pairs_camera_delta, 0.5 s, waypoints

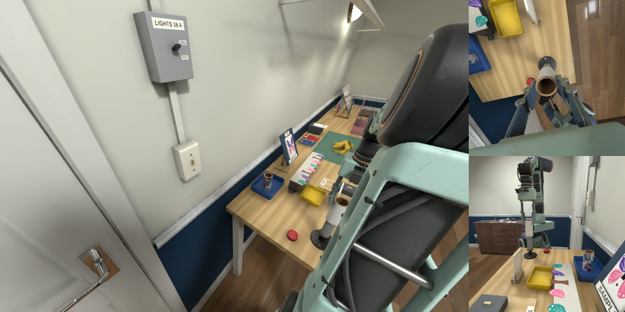R 370 164 566, -1 83 56, 79 35 -51, 46. Base. Camera 686, 0 -83 -56

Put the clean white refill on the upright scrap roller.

position x=+0 y=+65 z=+43 rotation rx=+0.1 ry=+0.0 rz=-0.1 grip=-4 | base forward=+0 left=+0 turn_left=+0.0
